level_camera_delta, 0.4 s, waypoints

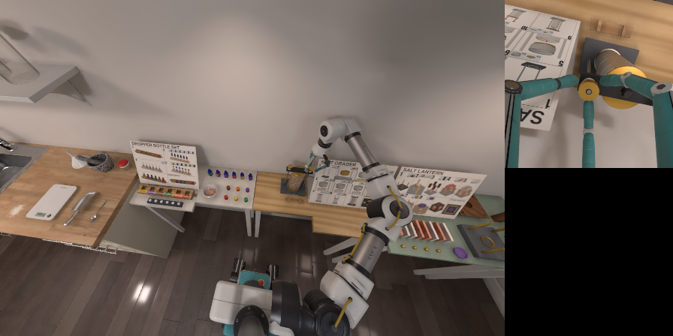R 324 772 525, 0 100 0, -90 0 44, 34, tips 0 -23 200, 20 12 199, -20 11 199. Base. Camera 1875, 0 82 57, 100 0 0

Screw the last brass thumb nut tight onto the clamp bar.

R500500501500377499501t500500500i500500500m500500500 B500500500
